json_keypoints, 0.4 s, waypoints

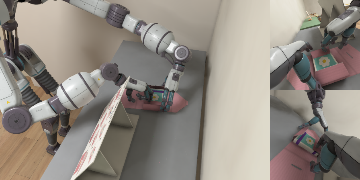R 730 -64 36, 19 -1 -98, 97 18 18, 40, tips 22 17 145, 22 99 146, 8 54 93. L 833 -3 29, -30 -9 -95, -21 98 -3, 119, tips 20 34 140, 30 -148 141, 6 -149 142. Base. Camera 956 -832 886, -23 68 -69, 95 30 -2
{"right": {"points": [707.5, -63.7, 153.6, 701.1, -69.7, 30.2, 758.9, -59.1, 41.2], "thumb": [22.3, 16.6, 145.3], "index": [21.9, 99.3, 146.3], "middle": [8.5, 54.3, 93.1]}, "left": {"points": [869.1, 8.7, 143.2, 817.8, 65.3, 27.5, 847.4, -70.4, 31.4], "thumb": [20.0, 34.0, 139.9], "index": [29.6, -148.5, 140.9], "middle": [5.9, -149.2, 141.9]}, "base": [0.0, 0.0, 0.000]}

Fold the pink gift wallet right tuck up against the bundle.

{"right": {"points": [710.1, -64.4, 153.9, 701.3, -70.6, 30.6, 760.0, -60.0, 40.7], "index": [21.0, 101.0, 147.1], "middle": [8.5, 54.3, 93.4]}, "left": {"points": [871.0, 8.1, 142.1, 818.7, 64.9, 26.9, 848.3, -70.9, 30.4], "thumb": [21.9, 29.9, 142.1], "index": [29.6, -145.0, 143.9], "middle": [5.9, -145.7, 144.9]}, "base": [0.1, -0.1, 0.000]}
